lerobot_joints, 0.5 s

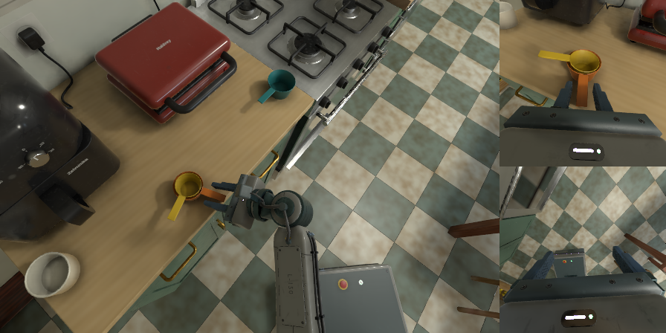R joints 48 0 68 0 -116 0, 724 -239 174, 0 0 -100, 0 -100 0, 110. L joints -6 33 99 -23 -74 -102, 487 602 35, 35 76 -54, 91 -42 0, 38. Torso joints 916. Camera 325 568 636, 36 -9 -93, -9 -99 7
{"right_j1.pos": 48.0, "right_j2.pos": 0.0, "right_j3.pos": 67.7, "right_j4.pos": -0.1, "right_j5.pos": -115.6, "right_j6.pos": 0.0, "right_grip.pos": 100, "left_j1.pos": -6.5, "left_j2.pos": 32.6, "left_j3.pos": 98.8, "left_j4.pos": -23.0, "left_j5.pos": -73.8, "left_j6.pos": -101.6, "left_grip.pos": 35, "t1.pos": 916.1}

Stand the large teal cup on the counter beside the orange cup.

{"right_j1.pos": 48.0, "right_j2.pos": 0.0, "right_j3.pos": 67.7, "right_j4.pos": 0.0, "right_j5.pos": -115.6, "right_j6.pos": -0.1, "right_grip.pos": 100, "left_j1.pos": -5.1, "left_j2.pos": 31.3, "left_j3.pos": 105.1, "left_j4.pos": -23.0, "left_j5.pos": -79.3, "left_j6.pos": -106.8, "left_grip.pos": 27, "t1.pos": 916.0}
